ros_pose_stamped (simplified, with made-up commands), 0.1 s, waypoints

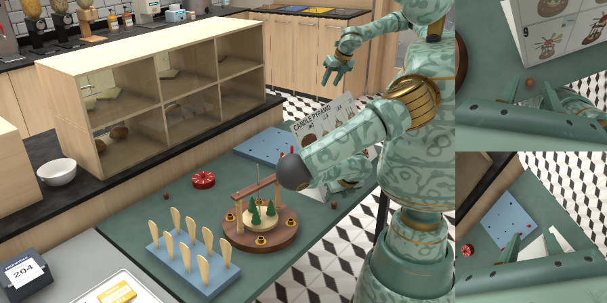R 453 -318 297, 39 -10 -92, -61 -78 -17, 46. L 258 107 53, 37 -33 -87, -66 -75 0, 46. Base. Camera -94 1196 853, 52 -71 -48, -83 -55 -7
right_pose: {position: {x: 0.4526, y: -0.3178, z: 0.2968}, orientation: {x: -0.920, y: 0.333, z: -0.205, w: 0.017}}
right_gripper: {position: 0.0457}
left_pose: {position: {x: 0.2583, y: 0.1069, z: 0.0530}, orientation: {x: 0.903, y: -0.341, z: 0.242, w: 0.093}}
left_gripper: {position: 0.0458}
base: {forward: 0.0000, left: 0.0000, turn_left: 0.000}

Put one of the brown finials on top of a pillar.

right_pose: {position: {x: 0.4529, y: -0.3182, z: 0.2968}, orientation: {x: -0.920, y: 0.336, z: -0.203, w: 0.018}}
left_pose: {position: {x: 0.2581, y: 0.1069, z: 0.0503}, orientation: {x: 0.903, y: -0.344, z: 0.241, w: 0.092}}
base: {forward: -0.0003, left: -0.0001, turn_left: -0.001}
